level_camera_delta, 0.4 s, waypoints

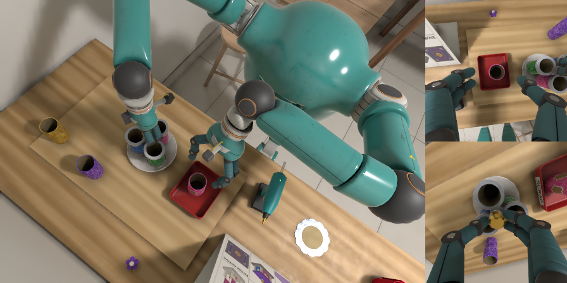R -102 664 290, 0 100 -1, 57 -1 -82, 23, tips 0 -20 145, 12 20 146, -12 20 146. L 56 609 175, -29 91 -29, -71 0 70, 72, tips 0 46 145, 12 -44 146, -12 -44 146. Base. Camera 812, 11 92 37, 99 -12 0

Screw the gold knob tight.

R499501499501443501507t500497500i500504500m500504500 L499500500500500500501t500500500i500500500m500500500 B500500500
